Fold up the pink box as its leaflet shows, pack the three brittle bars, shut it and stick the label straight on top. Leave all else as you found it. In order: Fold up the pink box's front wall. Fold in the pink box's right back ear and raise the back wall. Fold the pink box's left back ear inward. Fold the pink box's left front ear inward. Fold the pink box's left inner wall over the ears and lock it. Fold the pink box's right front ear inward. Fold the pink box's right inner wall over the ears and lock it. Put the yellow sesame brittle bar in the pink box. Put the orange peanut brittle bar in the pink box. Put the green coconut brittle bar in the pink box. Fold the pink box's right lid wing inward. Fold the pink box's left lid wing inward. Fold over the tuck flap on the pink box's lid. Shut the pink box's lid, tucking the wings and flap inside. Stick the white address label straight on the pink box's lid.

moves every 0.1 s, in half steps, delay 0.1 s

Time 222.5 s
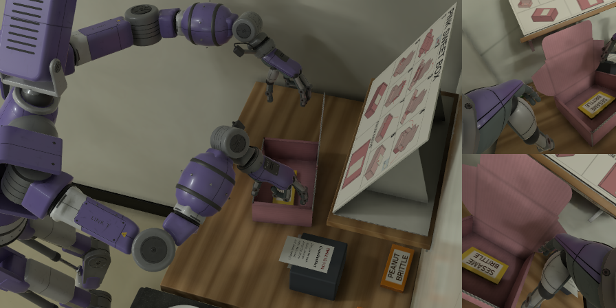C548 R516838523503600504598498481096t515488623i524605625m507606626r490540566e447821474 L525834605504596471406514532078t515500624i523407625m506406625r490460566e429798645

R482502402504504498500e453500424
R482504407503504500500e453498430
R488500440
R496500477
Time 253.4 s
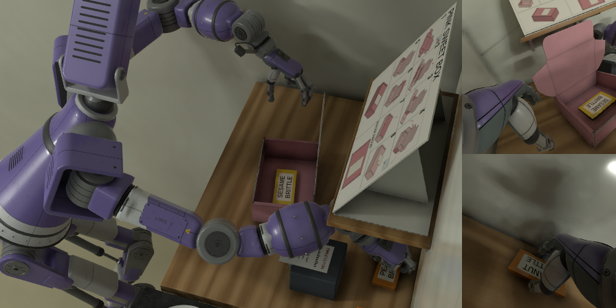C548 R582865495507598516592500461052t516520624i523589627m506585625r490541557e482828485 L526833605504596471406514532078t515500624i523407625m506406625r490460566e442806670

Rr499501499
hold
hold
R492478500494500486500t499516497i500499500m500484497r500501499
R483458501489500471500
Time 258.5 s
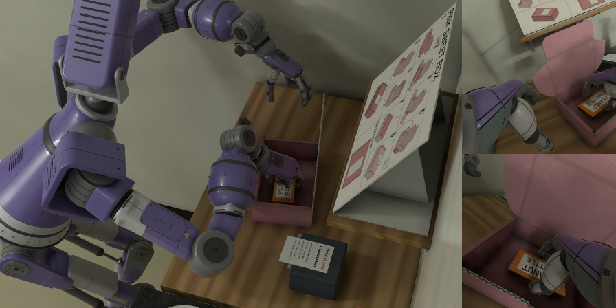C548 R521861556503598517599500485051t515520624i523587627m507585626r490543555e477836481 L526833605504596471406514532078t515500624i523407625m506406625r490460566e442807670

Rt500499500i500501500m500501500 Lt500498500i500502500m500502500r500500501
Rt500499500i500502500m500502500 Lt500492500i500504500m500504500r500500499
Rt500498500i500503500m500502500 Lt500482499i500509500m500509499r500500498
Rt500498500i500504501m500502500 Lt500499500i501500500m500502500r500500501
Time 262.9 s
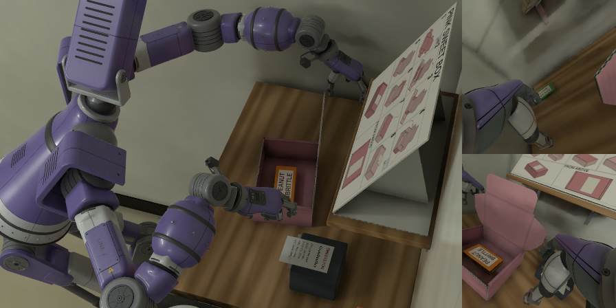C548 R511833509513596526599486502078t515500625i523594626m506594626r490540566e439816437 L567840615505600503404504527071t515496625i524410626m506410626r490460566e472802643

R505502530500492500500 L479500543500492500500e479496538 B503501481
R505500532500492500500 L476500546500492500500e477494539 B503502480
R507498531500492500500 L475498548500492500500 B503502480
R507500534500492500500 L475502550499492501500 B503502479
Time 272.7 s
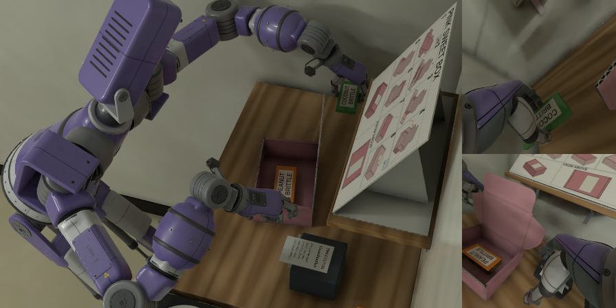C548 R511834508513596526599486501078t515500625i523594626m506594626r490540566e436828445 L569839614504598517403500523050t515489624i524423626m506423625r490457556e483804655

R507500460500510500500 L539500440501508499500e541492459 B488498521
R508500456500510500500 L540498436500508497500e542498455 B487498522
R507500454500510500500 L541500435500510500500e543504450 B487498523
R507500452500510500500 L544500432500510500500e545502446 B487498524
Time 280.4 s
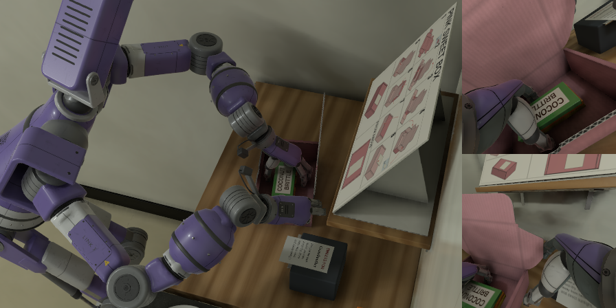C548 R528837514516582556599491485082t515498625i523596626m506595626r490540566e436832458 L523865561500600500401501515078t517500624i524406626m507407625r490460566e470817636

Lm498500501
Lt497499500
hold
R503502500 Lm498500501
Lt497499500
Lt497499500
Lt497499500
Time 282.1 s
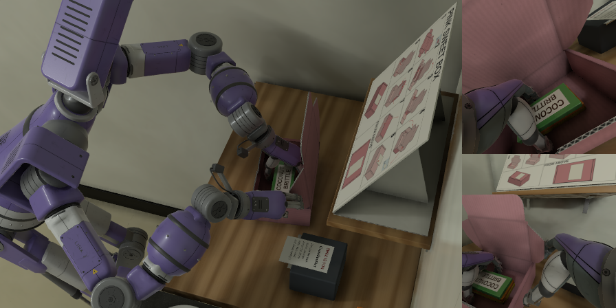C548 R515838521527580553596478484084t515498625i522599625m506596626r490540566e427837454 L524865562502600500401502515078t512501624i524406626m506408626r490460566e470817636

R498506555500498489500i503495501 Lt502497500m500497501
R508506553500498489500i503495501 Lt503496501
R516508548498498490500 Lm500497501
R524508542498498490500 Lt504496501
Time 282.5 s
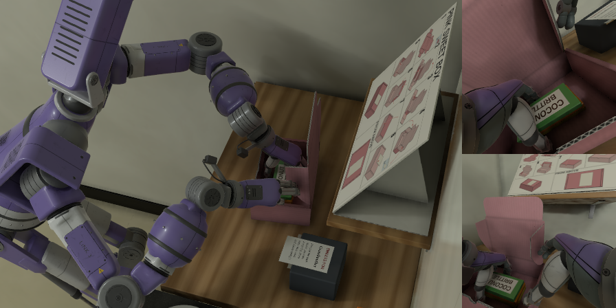C548 R515839530533578553594471484082t515498625i523595625m506596626r490540566e429841458 L523865562502600500401502515078t512500624i524406626m506408625r490460566e470817636

R518504519498498496500i502499500 Lm500497501
R494500483500498506500i501501500 Lt505497501m500497501
R481496455502498513500i501502500 Lm500496501
R486494441502500515500i500503500e474468457 Lt505496501
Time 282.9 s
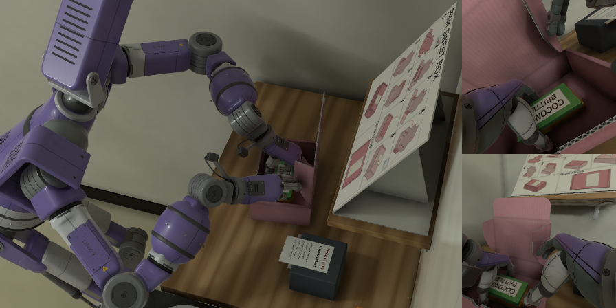C548 R515839531532578553595471485081t515498625i525592626m506596626r490540566e431843461 L523865562501600500401501516078t513500624i524406626m506408625r490460566e470817636

R503494440502500515500i500503500
R519494441502500515500i499503499 Lt506497500m500496501
R521496457500500511500
R515498478500500506500 Lm500495501
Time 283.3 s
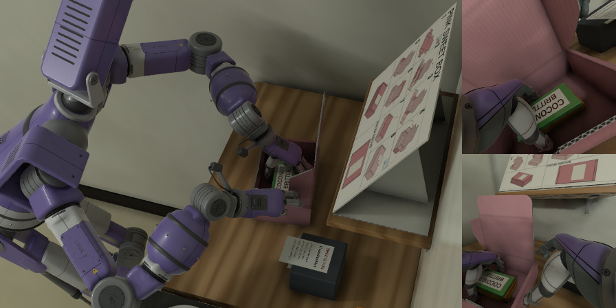C548 R516838519524581554597481485082t515498625i525596625m506596626r490540566e427837454 L523865562501600500401501516077t515499624i524406626m506407625r490460566e470817636

Ri499500500
hold
hold
R471496514486500506500i500499500 L497476503497500503500t503501501i500498500m499492501
R444492528474502514500t500508501i500495501m500496500r500500499 L496432507494500503500m499491501
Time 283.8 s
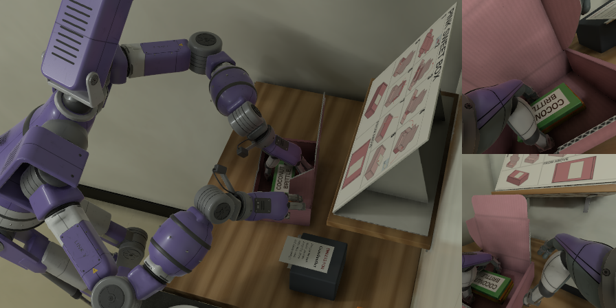C548 R516838518522581554597483485083t515498625i524596625m506596626r490540566e428835453 L523865562501600500401501515077t517499624i524406626m506407626r490460566e470817637

R442490539467504515500t500501500i500497500m500498500r501500500 L492398520485500502500t499503500m500497499e489458539
R459492547467504515500t500505501i500496501m500497500 L487398534477500501500t497502500m500503499e477460558
R487496561465502514500t500515500i500492500m500492499r500500498 L492410553470502500500t497502499e461472578
R513502572464502516500t500499500i500499500m500499500r499500500 L503426571466502501500m500503500
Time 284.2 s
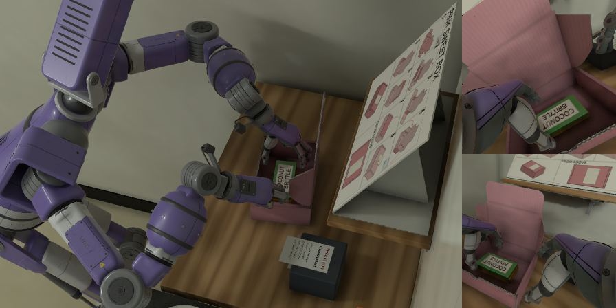C548 R506837524516592536598489486076t515501625i524592626m506593626r490540566e434831456 L522848565500600490401502515083t517501625i524405626m506401625r490460566e468811644

R527506580465502517500t500506500i500497500m500496500r500500499 L515454590466502501500
R533508579467504515500t500490498i500506499m500505500r500500501 L525482602469502501500
R540524575469504512500t500494499e565466601 L531498608470502503500
R548542566475502509500r500500501e546478589 L532498606469500501500
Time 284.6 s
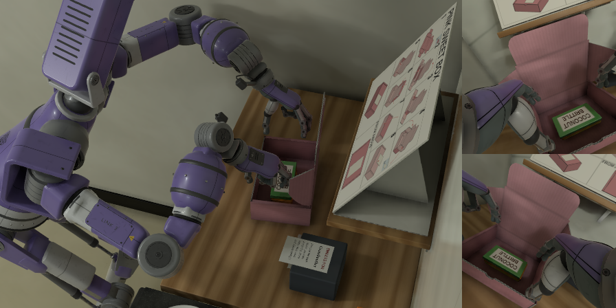C548 R511838541504599509599498485070t515505625i524591626m506591625r490540565e456822481 L525838585499594465401505516083t516502624i524405626m506404625r490460566e452811664

R548564545485500505500e522504561 L532498606470500500500
R543580524e504526534 L535500598472500501500
R530584509500500500500e495536514 L556500560477500501500
R517574502e492534503 L570500507484500499500
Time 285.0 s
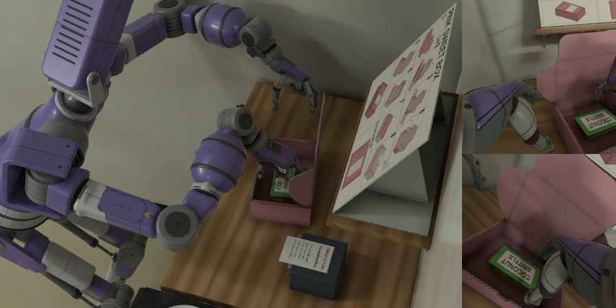C548 R520852549500600499599500485078t515500625i524593625m506593625r490540566e458825490 L532837605498584446401508515083t516502624i524405626m506404625r490460566e445812670

R507558498 L548502451
R501540499 L515500419
R499528501 L498500435500500500500
R500520500
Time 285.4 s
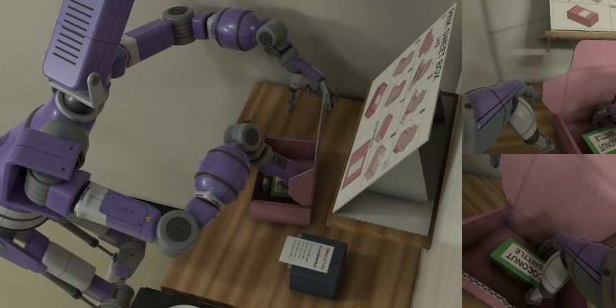C548 R522863549500600500599500485078t515500625i524593625m506593625r490540566e457830490 L540837595498582442402509515083t516502624i524405626m506404625r490460566e453814663

R500520500 L500500497
R500516500
R499516499
hold
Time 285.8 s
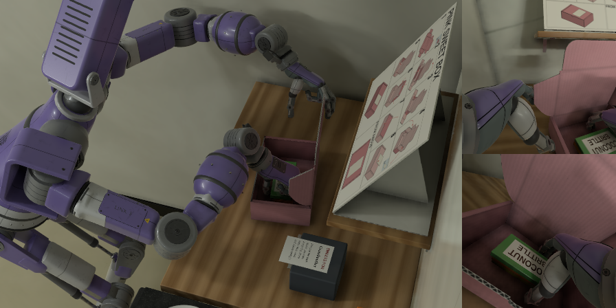C548 R522865550501600500599499485078t515500625i524593625m506593625r490540566e457831490 L540837594499581442401509515083t516502624i524404626m506404625r490460566e453814663

hold
Rm501502501
hold
L504502501
Rm500502502
Rm500503502
hold
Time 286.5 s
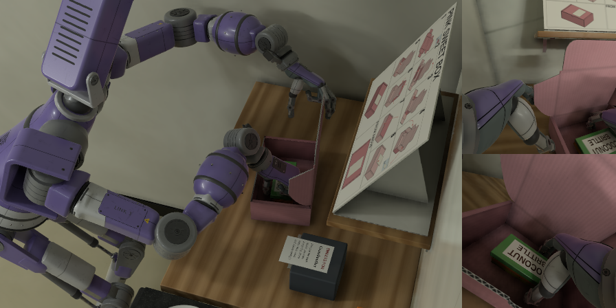C548 R522865549501600500599499485078t515500625i524593625m506592625r490540566e457831490 L540837594499581442402509515083t516502624i524405626m506404625r490460566e453814662

Rt500501499
L499502501
Rm501504501 L479502508500502497500
R499518499t500501500 L460504514500504494500e462494535
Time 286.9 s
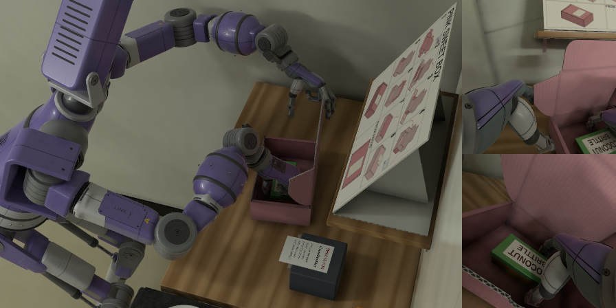C548 R522865550502600500599498485078t515500624i524593625m506592625r490540566e456831490 L540837594499581442402509515083t516502624i524405626m506404625r490460566e453815663

L451506509498504490500
Rt500501501 L452508496498502487500
Rm501504501 L454508482498500487500
L458506469497500489500
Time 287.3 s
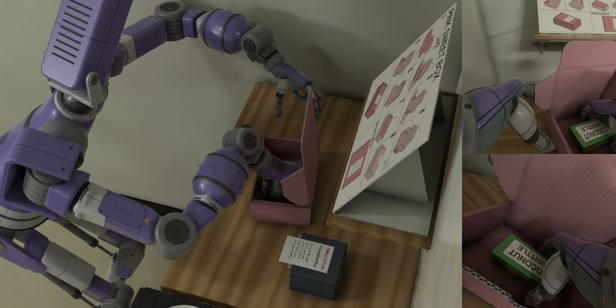C548 R522865550502600500599498485078t515500624i524593625m506592625r490540566e456831490 L531838595503581442403516516084t516502624i523401625m506404625r490460566e444814670

Rm501505501 L464506459497502489500i502504500
L476506453497502489500i502505500
Rt500501500 L487506450497502489500i503505500
L497506448497502489500
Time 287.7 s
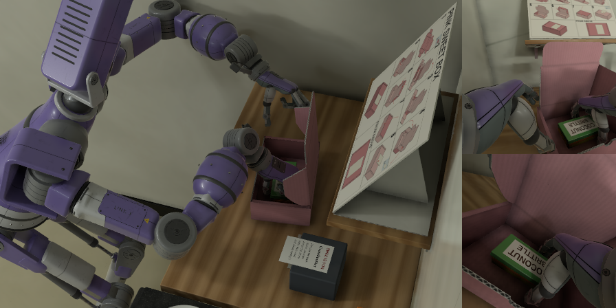C548 R522865550501600500599499485078t515500624i524593625m506592625r490540566e456831490 L523839587511579440405525515083t516502624i522403625m506404625r490460566e441816672

Rm501506500 L507506452498502490500i503503501
L511506461500502492500
L506502497500500500500
R500518500 L496498534500500508500i501499500
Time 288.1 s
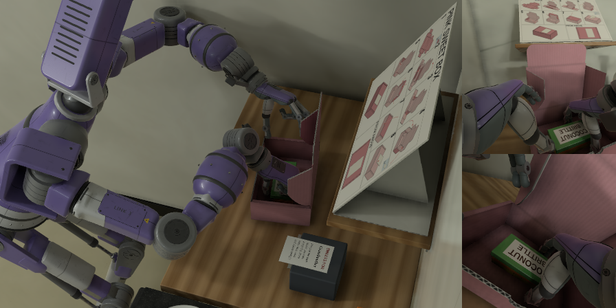C548 R522865550501600500599499485078t515500624i524593625m506593625r490540566e456831490 L524840579516578439407532516081t516502624i525407626m506404625r490460566e444818669

L499494557503500514500i500498500
L514494559503502514500i500497500e486472515
Rm501505501 L530496553502502515500i500497500
L538496544502500515500i499498500
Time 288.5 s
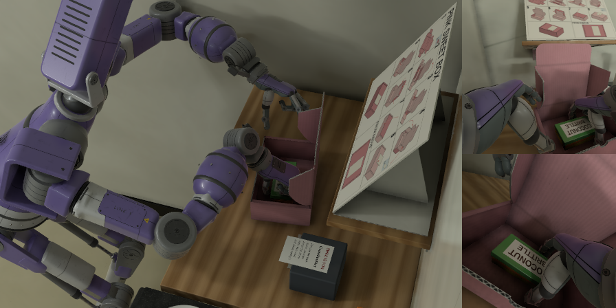C548 R522865550501600500599499485078t515500624i524593625m506594625r490540566e457831490 L525838590509580440404523517082t516502624i525405626m506404625r490460566e441814672

L526498524
hold
Rm500505502
L503500500
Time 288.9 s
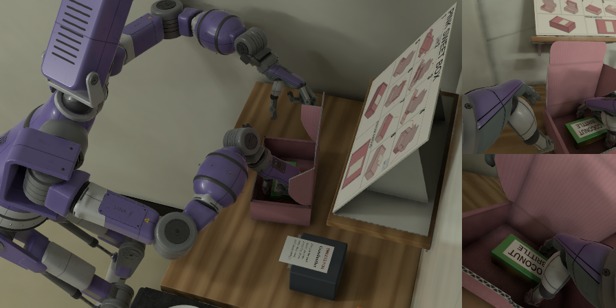C548 R522865550501600500599499485078t515500624i524593625m506593625r490540566e457831490 L528838595504580441403517517083t516502624i524404626m506404625r490460566e443813671

R499512499t500504500i500495500m500499501 L504498504501500499500t499495501i500502500m500502500
R499476499t501509500i500490500m500492500 L509486525505504494500t499493501i500504500m500505500
R500434500t500513500i500486500m500488500 L517472543511506488500t500494500
R497400506t500512500i500487500m500489499 L518464533518510478500i500504500m500505500
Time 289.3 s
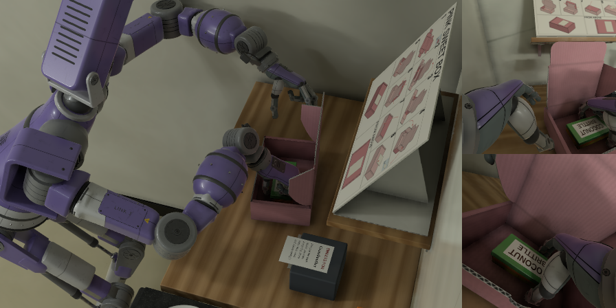C548 R522862549500600500599499485066t515506624i524586625m506589626r490540566e458828491 L530836598506582443404520519075t515497625i524407626m506407625r490460566e442812672

R490396507t500499500i500489500m500488499e519442506 L514466508522512474500t500498500i500504500m500504500
R492398506500500500500i500495500m500490500e517436505 L512470490523512472500t500499500
R497396506500500497500i500496500m500495500e516422504 L513472483524514471500t500496500i499500500
R503396506498500493500t500501500i500501500m500501500e511414500 L512472481524514471500t500490500i500502500m500504500r500500498
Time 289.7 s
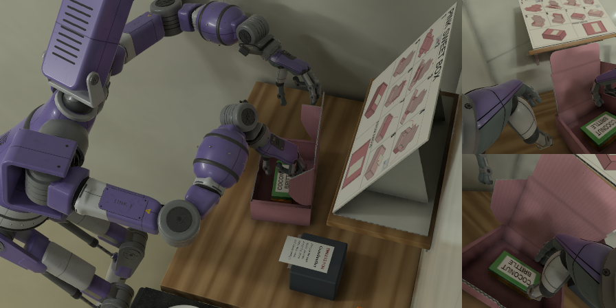C548 R520843551501600500599499485050t515509624i524574625m506576625r490540566e460819492 L533830600516587453410532529068t515495625i524411626m506412625r490460566e443811671

R510394504498500490500t501520498i499493499m500494498r500500499e509404503 L512470481523514469500t500499500i500500499m500501500r500500501
R516398501498502490500t500503500i500499500m500498500r500499500e500406500 L511474483523514469500t500503500i500501500m500499500r500500501
R518398501498502487500t500504500r500500501e499418510 L512472481523514469500t500506500
R520400499498502487500t500500501i501502501r500500501e498434514 L512474481524514471500
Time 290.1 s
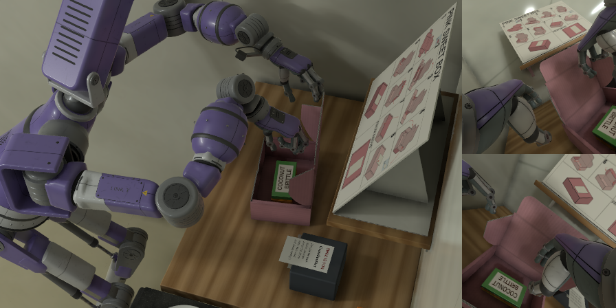C548 R522821551507600499599493485036t516519624i523570625m506571624r490540565e462800492 L536824597531589466422544544064t515491625i524411625m506413625r490460566e446810669

R520404499498500487500t501520497i499492499m500493498r500501498e496444519 L511476483523512472500
R525402496498500485500t500502500i500501500m500500501r500500499 L511472483523512469500
R537410496498500485500t499500500i500502500m500501501 L511474483523514469500
R560444491498502485500t499494501r500500501 L512474484524514471500
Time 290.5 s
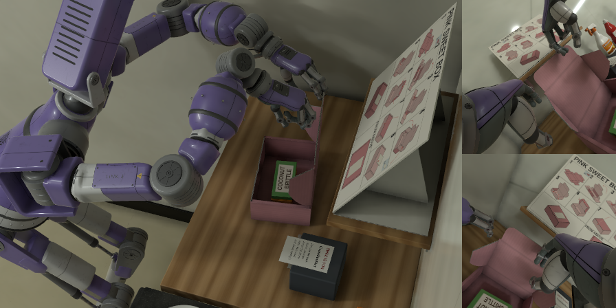C548 R528797551518598497597482484030t516525624i523569625m506570625r490540565e461785497 L540817593549584479439551561067t515494625i523412626m506412625r490460566e449809667

R577480487497502486500r500500501 L515474484523514472500
R559500489498500490500 L513476483522512474500
L511480485520512475500
R503502500500500497500 L504484490513508483500
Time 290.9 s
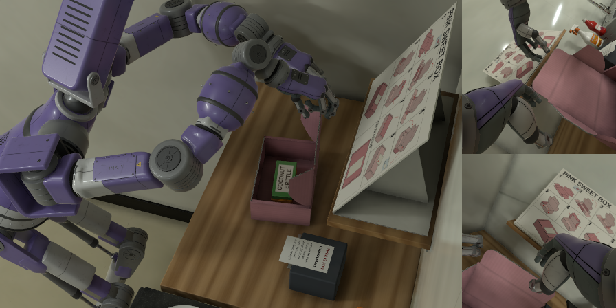C548 R540792549524597496595475484036t515521624i523572625m506572626r490540566e461784501 L543813591562577486454550573067t515494625i523412626m506412625r490460566e451808665

L503492497505504491500
hold
hold
hold
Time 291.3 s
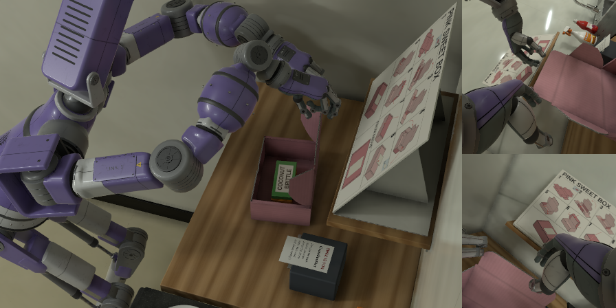C548 R541792549526597495595474484036t515521624i523572625m506572626r490540566e461784501 L544810589568573488461549578067t515494625i523412626m506412625r490460566e452808664

hold
hold
hold
L499500499
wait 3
R501518499t500505500i500496500m500495500
R501536499
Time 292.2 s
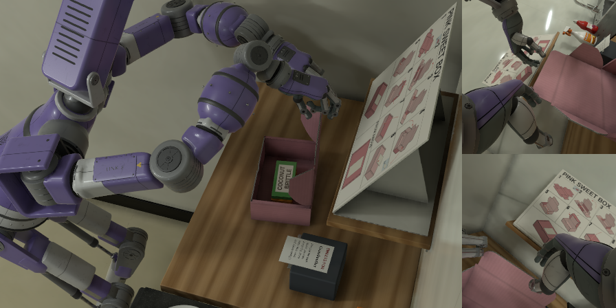C548 R541793549526597495595474484035t515522624i523572625m506572626r490540566e462785501 L543810589568573488461549578067t515494625i523412626m506412625r490460566e452808664

R501542499500502500500i500496500m500494500 L500500500
R501536499t500504500i500496500m500494500
R500528500i500496500m500494500e500512489
R499520501t500504500i500496500m500494500e498508490
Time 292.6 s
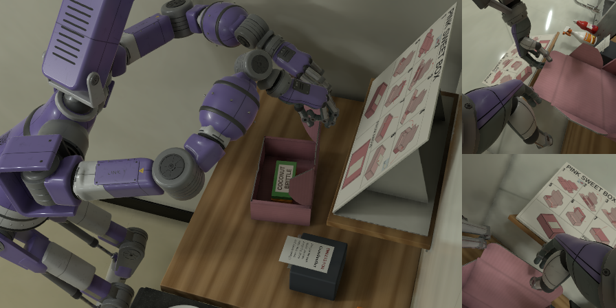C548 R541801549526597495595474483023t515527624i523566625m506564626r490540566e462789499 L543810589568573488461549578067t515494625i523412626m506412625r490460566e452807665

R500508500t500504500i500496500m500494500e500502497
Rt500504500i500496500m500494500e500502500
R500498500t500504500i500496500m500494499 Le497496503
Rt500504500i500496500m500494499
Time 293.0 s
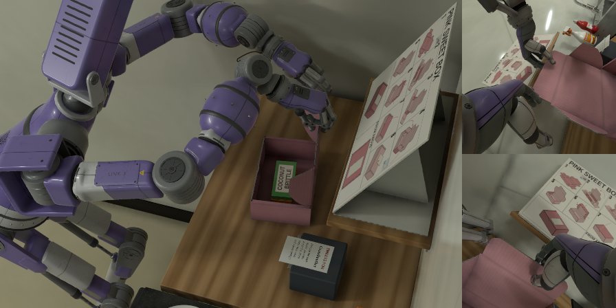C548 R541803549526597495595474483013t515531624i523562625m506558626r490540566e462789498 L543810589568573488461549578067t515494625i523412626m506412625r490460566e452808665

Rt500504500i500496500m500495500
R497502500500500497500t500504500i500495500m500498500
R485502502498500485500t500504500i500495500m500501500
R472506504495500470500t500504500i500495500
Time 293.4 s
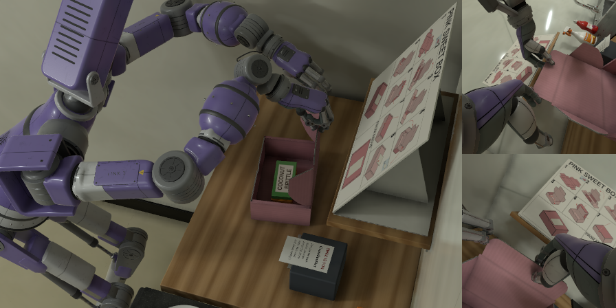C548 R540803549528596495594472483003t515537624i524556625m506554626r490540566e462790496 L543810589568573488461549578067t515494625i523412626m506412625r490460566e452807665

R463510507493500463500t500504500i500495500
R463514507493500461500t500501499i500499499m500497498 Li501499499
R466518507491500462500t500505498i499497498m500495498r500500499
R468522505491500462500t501509496i498495497m499493497r500500497
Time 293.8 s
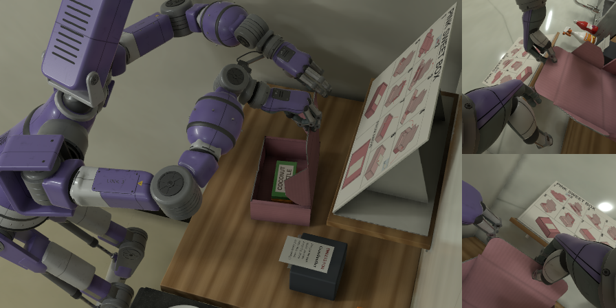C548 R534804550552585491583447485001t515539624i524554626m506555625r490540566e461795489 L543810589568573488461549578067t515494625i524412625m506412625r490460566e452807665

R470526505491500462500t501510497i498494498e496528480
R475532504493500463500i498493498r500500497e498526490
R479538502493500463500t501507498m500493497r500500497e498530490 Li500500501
R485542502493500463500i498491496m500491496e500534497
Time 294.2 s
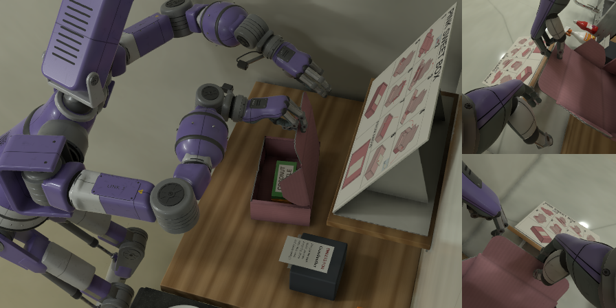C548 R529806551572569487568427488000t515542623i524556626m506555626r490540563e460799486 L543810589568573488461549578068t515495625i524412625m506412625r490460566e452807665

R490550502493502463500i499491497r500500497e501540501
R494552500493502463500t501506498i499492497m499492496e502540507
R497554500490500464500r500501497e502540510
R500552500491500462500e502540513
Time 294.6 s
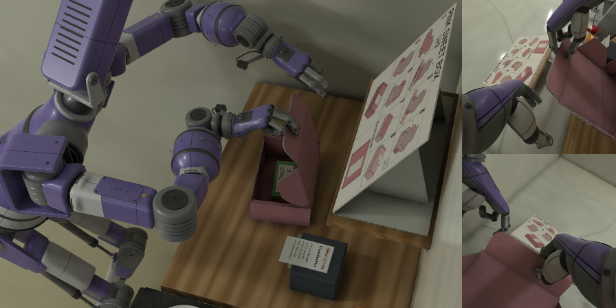C548 R525811551588546485545411491000t515543622i524557626m507556626r490540559e460806486 L543810589568573488461549578068t515495625i524411626m506412625r490460566e452807665

R507556498492500465500r500501498
R513556498492500468500r500501498
R513540498494500480500
Rt501507497i498492497m500490496r500501499
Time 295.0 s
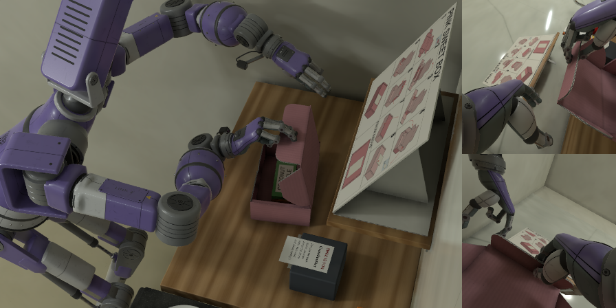C548 R525817552597519483519402496000t516543623i524558626m506558627r490542557e461813489 L543810589568573488461549578068t515495625i524411626m506412625r490460566e452807665

Ri498492498
hold
R506510500500502506500t500506498i499494499m499493498 L503506497
R503492500502502518500t500502499i500498499m499497499 L503526476501500501500
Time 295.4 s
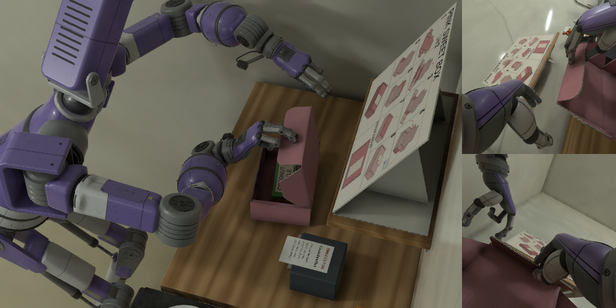C548 R525818551598514483514401497001t516542623i524558627m507558627r490543556e461814489 L543810589568573488461549578068t515495625i524411626m506412625r490460566e452807665

R500472500504500531500t500499500i500500499m499500500e498470485 L504544455502502504500
R497456500506500538500t500498500i500501499m500501499e499454486 L503534462
R491448497506500538500t500498500i500502499m500502499 L501512487
R478446482506500535500t500497500i500503500m500503500
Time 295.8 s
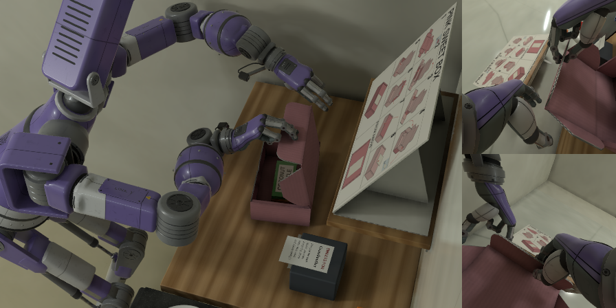C548 R524813551592535484535406494003t516541623i525559626m506560627r490543556e460807486 L544816582566574488461548579068t515495625i524411626m506412625r490460566e455810662

R470454459504500534500t500494501i499505500m500505500r500499502
R469468433497494530500t500487501i499509500m500509499r500499505e465464426
R473482420488488525500t500482501i499512499m500512499r500499505e447466402
R480490419481482521500t500480500i500515499m500515499r500499506e432470394
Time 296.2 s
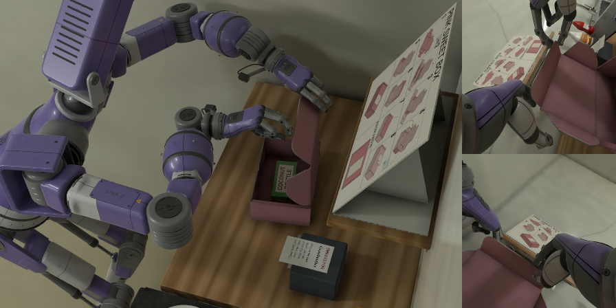C548 R518805542582555486555417496020t516532624i524567626m506567626r490542559e453800471 L544817583566574488461548579068t515495625i524411626m506412625r490460566e455810662

R486496427477478516500t500480501i500516500m500516500r500499505e427478408
R489500430475476515500t500483500i500514500m500514500r500499504e419480411
R490500434477478516500i500509500
R499502442477478516500r500500501
